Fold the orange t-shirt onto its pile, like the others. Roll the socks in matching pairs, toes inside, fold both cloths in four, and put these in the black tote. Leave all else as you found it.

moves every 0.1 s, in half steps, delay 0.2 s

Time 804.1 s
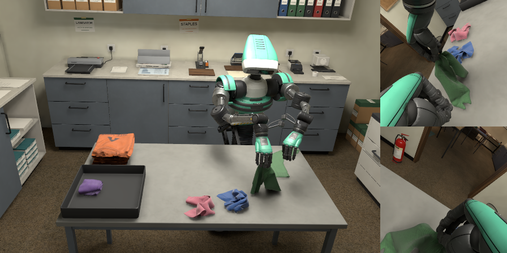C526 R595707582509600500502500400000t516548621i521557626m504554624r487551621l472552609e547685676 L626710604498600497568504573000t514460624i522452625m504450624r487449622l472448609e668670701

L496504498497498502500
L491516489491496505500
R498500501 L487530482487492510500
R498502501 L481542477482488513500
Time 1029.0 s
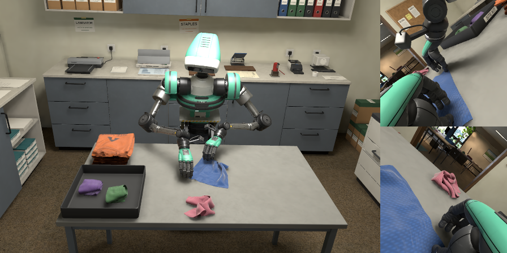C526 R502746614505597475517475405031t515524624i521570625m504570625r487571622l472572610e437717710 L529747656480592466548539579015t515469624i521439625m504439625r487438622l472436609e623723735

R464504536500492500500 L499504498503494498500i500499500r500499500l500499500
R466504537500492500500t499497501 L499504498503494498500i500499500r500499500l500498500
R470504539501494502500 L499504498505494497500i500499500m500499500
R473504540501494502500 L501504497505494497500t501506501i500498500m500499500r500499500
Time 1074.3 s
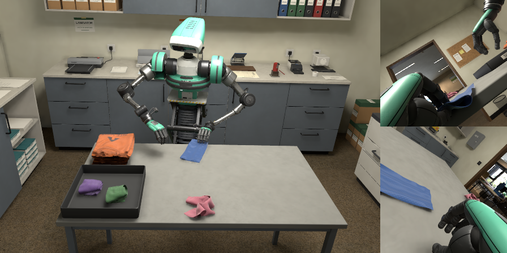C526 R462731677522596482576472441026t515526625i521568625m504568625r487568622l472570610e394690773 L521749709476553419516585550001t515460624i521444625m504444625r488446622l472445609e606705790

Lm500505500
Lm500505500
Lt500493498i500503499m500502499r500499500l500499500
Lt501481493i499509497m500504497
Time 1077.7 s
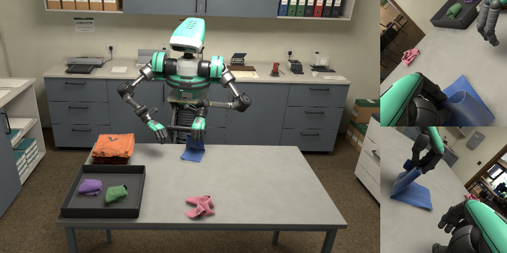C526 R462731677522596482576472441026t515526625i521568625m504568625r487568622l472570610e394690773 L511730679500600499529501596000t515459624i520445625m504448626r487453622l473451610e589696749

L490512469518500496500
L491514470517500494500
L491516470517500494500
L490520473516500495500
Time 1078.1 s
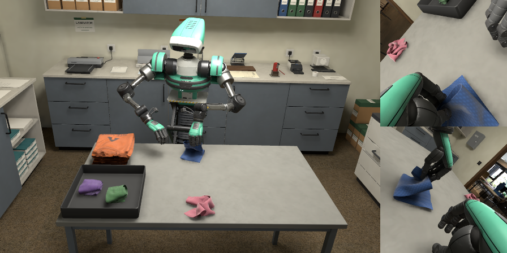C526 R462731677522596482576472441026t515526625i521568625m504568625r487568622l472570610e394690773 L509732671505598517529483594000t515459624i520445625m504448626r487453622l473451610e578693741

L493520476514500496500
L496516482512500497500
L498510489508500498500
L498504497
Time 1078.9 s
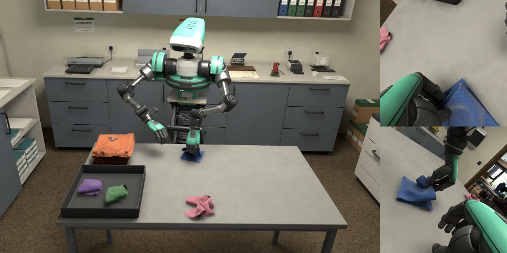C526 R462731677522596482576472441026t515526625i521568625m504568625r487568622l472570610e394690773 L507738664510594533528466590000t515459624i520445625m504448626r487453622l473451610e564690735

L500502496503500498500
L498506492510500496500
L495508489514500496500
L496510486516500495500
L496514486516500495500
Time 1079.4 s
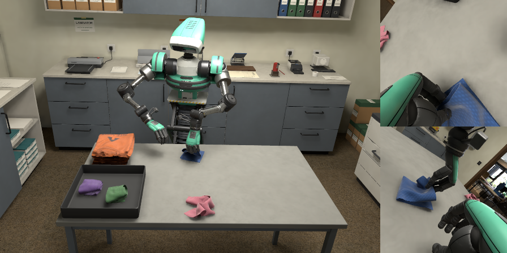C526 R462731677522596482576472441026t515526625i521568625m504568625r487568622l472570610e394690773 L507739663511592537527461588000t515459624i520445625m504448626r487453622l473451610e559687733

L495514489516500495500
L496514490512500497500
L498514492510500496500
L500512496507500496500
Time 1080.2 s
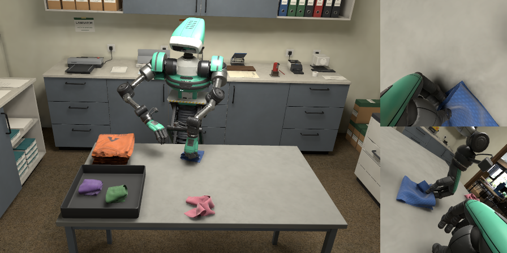C526 R462731677522596482576472441026t515526625i521568625m504568625r487568622l472570610e394690773 L506744660516584552524446580000t515459624i520445625m504448626r487453622l473451610e541678730

hold
hold
L501498497489500502500
L501496497478500506500t503480491i500511495m501507496r500498500l499497500
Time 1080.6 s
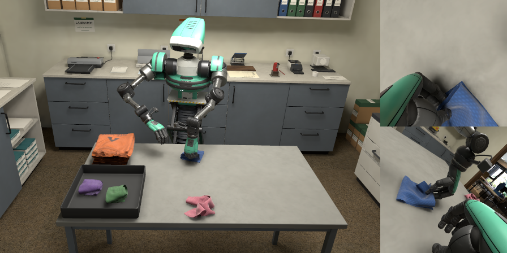C526 R462731677522596482576472441026t515526625i521568625m504568625r487568622l472570610e394690773 L506744660516584552525446581000t515459624i520445625m504448626r487453622l473451610e541678730

L502498499475500508500t501496498i501502499m500498498r500493500l499492500
L502498499475498508500t500503501i501499500m500496499r500493500l499489501
L499498498476498507500t500510501i500494500m500491499r500491500l501492500
L497500499476500507500t499507501i500497500m500495500l501496499e547520516
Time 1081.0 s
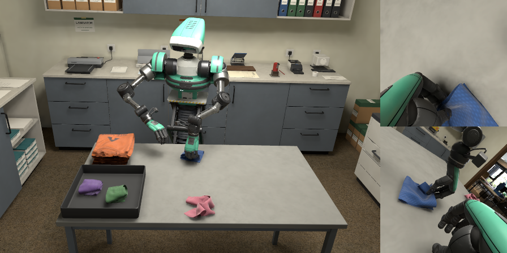C526 R463731677522596482576472441026t515526625i521568625m504568625r487568622l472570610e394690773 L506744659512592538527460588000t516459623i521444625m504446626r487448622l472446609e552685732

L498500497478500506500t500509500i500493500m500493500r500492500l501495499
L501500497483500506500t500503500i500498500m500498500r500495500l500496500
L501502497485500507500t500505500i500495500m500495500r500493500l500493500
L498502497487500506500t500502500i500498500m500498500r500497500l499496500
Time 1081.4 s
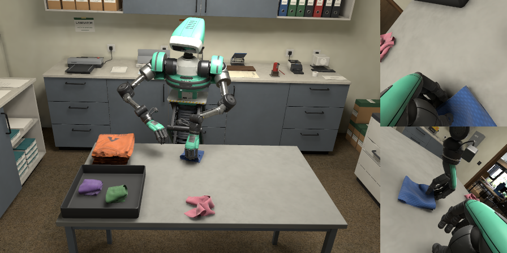C526 R462731677522596482576472441026t515526625i521568625m504568625r487568622l472570610e394690773 L505744658507597522528477593015t515468624i521438625m504438625r487439622l473438609e562690735

L497502495488500503500t500505500i500495500m500495500r500494500l500494500
L499500494488500503500t500502500i500498500m500498500r500498500l500498500
L500500496483500506500t500505500i500495500m500495500r500495500l500495500
L501500497476500507500t500502500i500498500m500498500r500498500l500498500
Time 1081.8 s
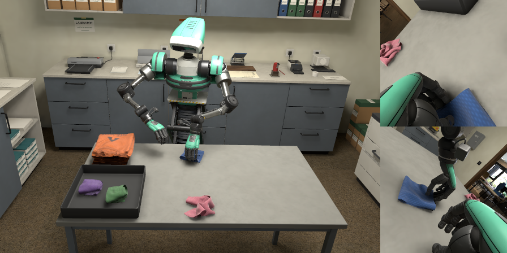C526 R462731677522596482576472441026t515526625i521568625m504568625r487568622l472570610e394690773 L505745656504599513528487595024t515472624i521434625m504434625r487433622l473431609e566693737

L501500497476500507500t500505500i500495500m500495500r500495500l500495500
L499500498478500506500
L498500501486500504500
hold
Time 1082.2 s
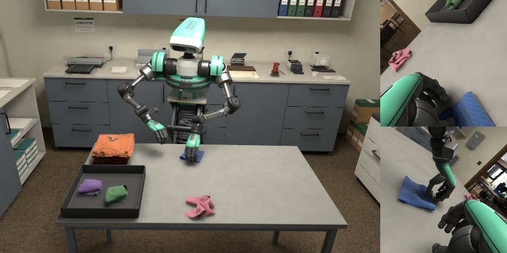C526 R462731677522596482576472441026t515526625i521568625m504568625r487568622l472570610e394690773 L505745655499600497529503596032t515476624i521430625m504429625r487429622l473427609e571696741

hold
hold
L500490500
L500480500t500501500
L500472500
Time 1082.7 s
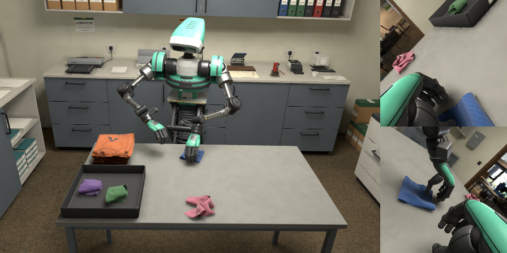C526 R462731677522596482576472441026t515526625i521568625m504568625r487568622l472570610e394690773 L504745655498600493529508595035t515478624i521428625m504428625r487427622l473425609e573697742

L501468502502500499500
L502472503504500500500
L501478506508500498500t500499500r500501500
L502484511508500498500m500501500
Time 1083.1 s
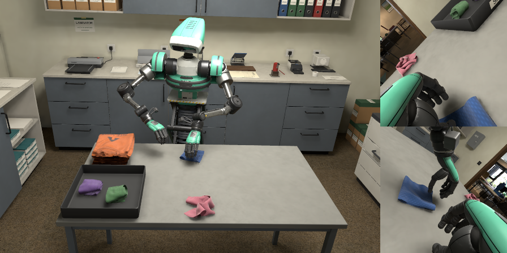C526 R462731677522596482576472441026t515526625i521568625m504568625r487568622l472570610e394690773 L504738655498600494529506596036t515479624i521428625m504427625r487427622l473425609e574696741

L502484515508500498500m501500500l500501500
L507486519510500496500t501495500i500502500m500501500
L508486525510500496500t500499500i500501500m500501500
L509488530508500498500t500497500i500502500
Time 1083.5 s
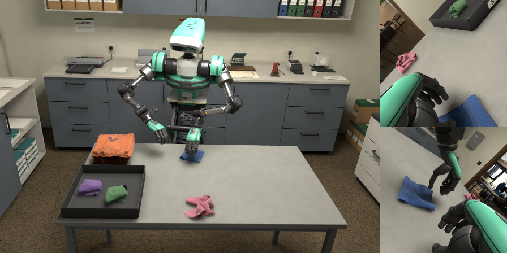C526 R462731677522596482576472441026t515526625i521568625m504568625r487568622l472570610e394690773 L505735659500600500529500596034t515477624i521428625m504428625r487428622l473426609e574694740

L511490533508500498500t500501500i499500500r500501500l500501500
L511492538511500498500t500501500m500501500e522494505
L512494539511500498500i500501500
L513494544510500496500i500501500
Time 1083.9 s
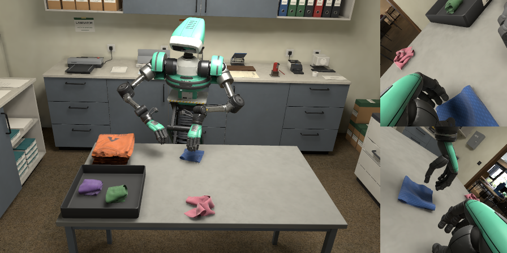C526 R462731677522596482576472441026t515526625i521568625m504568625r487568622l472570610e394690773 L507733665502600505529494596031t515475624i521429625m504429625r487428622l473427609e577694741

L514496545508500498500
L511498540506502499500
L508498528506500499500
L504498514
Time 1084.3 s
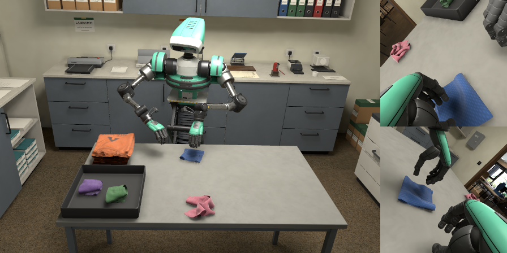C526 R462731677522596482576472441026t515526625i521568625m504568625r487568622l472570610e394690773 L510732674503599511528488595031t515476624i521430625m504430625r487429622l473427609e582694743

L502500503502500499500
hold
hold
hold
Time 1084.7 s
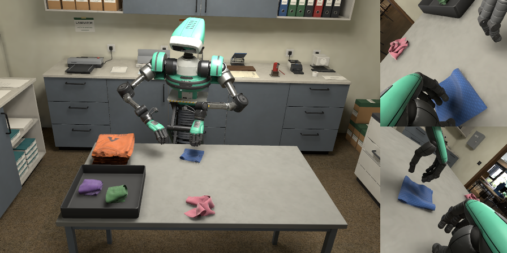C526 R462731677522596482576472441026t515526625i521568625m504568625r487568622l472570610e394690773 L511732677504599513528486595031t515476624i521430625m504430625r487429622l473427609e584694744

hold
hold
R501498502
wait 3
L500508500502500499500r500501500l500501500
L500516500504500500500
L499522498504500500500
L499520498504500500500
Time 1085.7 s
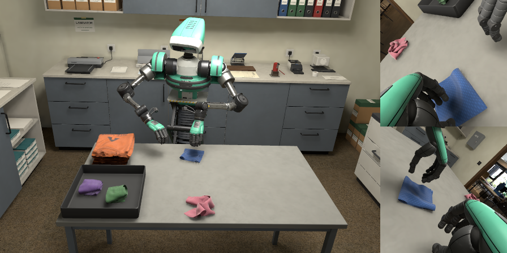C526 R463731678522596482576472441026t515526625i521568625m504568625r487568622l472570610e394690773 L511733677505599514528485595031t515476624i521430625m504430625r487429622l472427609e583694744

L499520498506500499500t500496500i500502500m500501500
L500520500505500497500t500499500i500501500
L499520498505500497500t500496500i500502500
L499522498506500499500t500501500i500499500
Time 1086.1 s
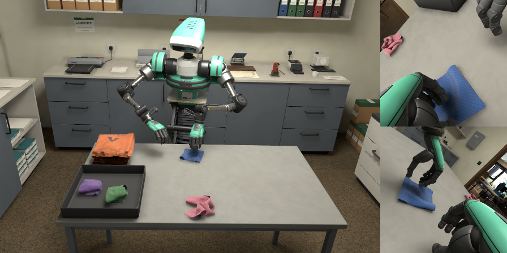C526 R463731678522596482576472441026t515526625i521568625m504568625r487568622l472570610e394690773 L511737677505598518528481594031t515476624i521431625m504430625r487430622l472428609e582695744

L499522498506500499500
L500522500506500499500
L500522500506500499500t500501500
L500520500506500499500
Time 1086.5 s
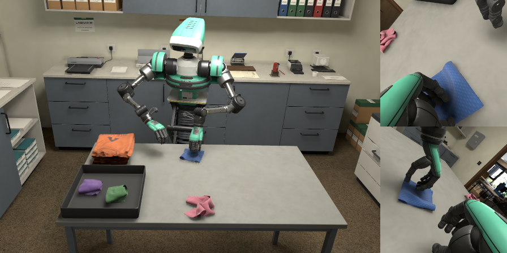C526 R463731678522596482576472441026t515526625i521568625m504568625r487568622l472570610e394690773 L511743677507597523528476593029t515475624i521431625m504431625r487430622l472428609e579696743

L500512500
hold
hold
L505500516
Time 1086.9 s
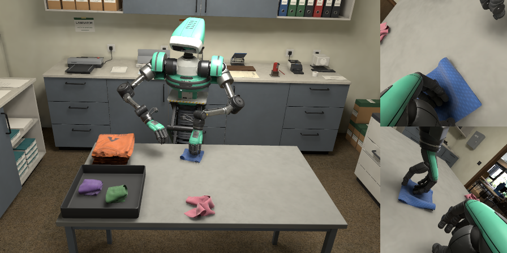C526 R463731678522596482576472441026t515526625i521568625m504568625r487568622l472570610e394690773 L511746677508596526528473592029t515475624i521431625m504431625r487430622l472428609e577696743

L509500530i501499500
L511500538502500499500
L512500539
L511500538i500500501
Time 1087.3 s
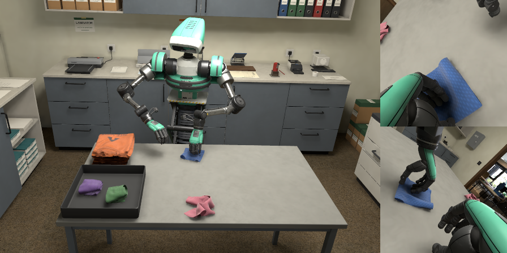C526 R463731678522596482576472441026t515526625i521568625m504568625r487568622l472570610e394690773 L512746681508596526528473592030t515475624i521431625m504431625r487430622l472428609e581697746

L511500538502500499500i500500501e526496512
L511500538
L511502538504500500500
L511502538
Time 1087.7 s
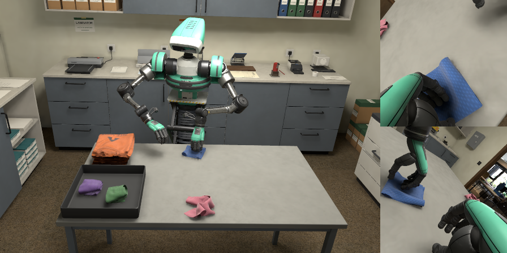C526 R463731678522596482576472441026t515526625i521568625m504568625r487568622l472570610e394690773 L514746689508596527528472592030t515475624i521431626m504431625r487430622l472428609e587697749

L510500536
L510500536
L511502538502500499500
L511502538i499499499
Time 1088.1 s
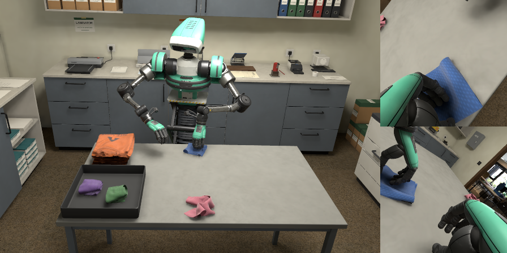C526 R463731678522596482576472441026t515526625i521568625m504568625r487568622l472570610e394690773 L516746696508596528528471592030t515475624i521431626m504431625r487430622l472428609e591697752

L511500538503500498500
L511500538
L509500534
L508500521
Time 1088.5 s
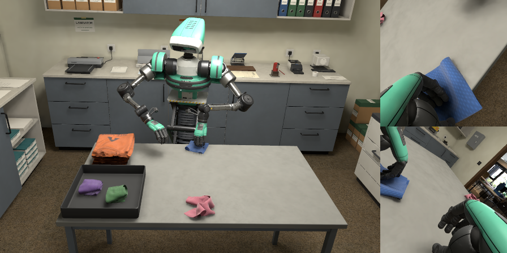C526 R463731678522596482576472441026t515526625i521568625m504568625r487568622l472570610e394690773 L519746704509595529527470591030t515475624i521431625m504431625r487430622l472428609e595697755

hold
L500500500i501500501
hold
Lt500503500i501497501m500497500r500498500l500498500
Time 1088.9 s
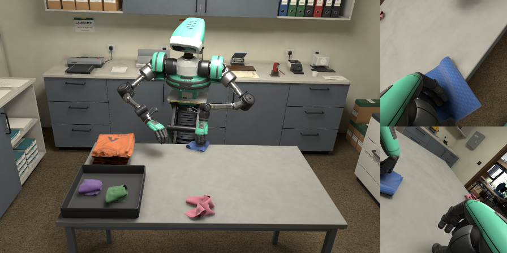C526 R463731678522596482576472441026t515526625i521568625m504568625r487568622l472570610e394690773 L521746708509595529527469591030t515475624i520430625m504431625r487430622l472428609e598696758

L500502504492500502500
L502502508483500506500i500495500r500498500l500498500
L505502511481500507500t500503500i500493500m500497500r500497500l500497500
L503504512481500507500
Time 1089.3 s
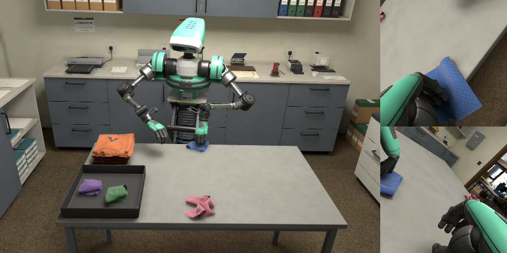C526 R463731678522596482576472441026t515526625i521568625m504568625r487568622l472570610e394690773 L520746708509596527528472592033t515477624i521430626m504429625r487428622l472427609e599696758

L502504511483500506500t500505500i500492500m500496500r500495500l500495500
L502504508484500505500t500503500i500494500r500497500l500497500
L502504508486500504500t500505500i500491500m500495500r500495500l500495500
L504504510488500503500t500503500i500495500m500497500r500498500l500498500
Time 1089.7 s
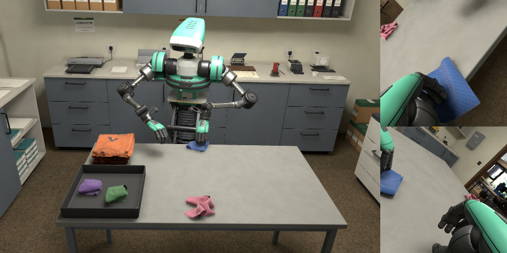C526 R463731678522596482576472441026t515526625i521568625m504568625r487568622l472570610e394690773 L521746710503599512529488595043t515482624i521423625m504425625r487424622l472422609e605695765

L504504510488500503500t500506500i499492499m500494500r500495500l500495500
L502504508488500503500t500503500i499495499r500497500l500497500
L501508506483500506500i500496500m500496500
L502508503476500507500i500501500
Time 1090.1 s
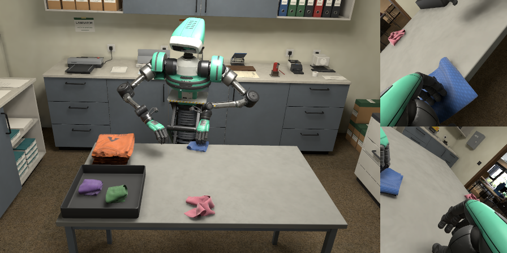C526 R463731678522596482576472441026t515526625i521568625m504568625r487568622l472570610e394690773 L521747712501600502529498596055t514487624i521415625m504419625r487419622l472417609e607694769

L502510503472498508500i501504501
L502510503472498508500i500505501m500499501
L500510504472500508500e511498526
L500510504472500508500t501501500i500501500m500499501r500499500l500499500
